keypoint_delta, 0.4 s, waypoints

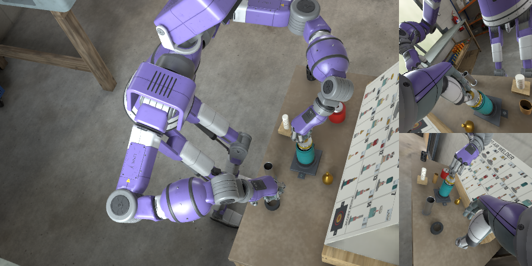R -116 1343 608, 1 100 -1, 92 0 40, 58, tips 15 10 124, 24 84 126, 6 83 125, -10 40 66. L 20 1355 813, -3 100 -2, 93 3 36, 6, tips 16 -36 125, 23 -57 125, 6 -56 125, -10 -40 66. Base. Camera 1527, -20 82 53, 97 23 0

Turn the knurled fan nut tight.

R501501499500499500500499500t500500500i500500500m500500500r500500499 L501500498506501493493501517t497499500i501500501m501495503r500500500 B500500500
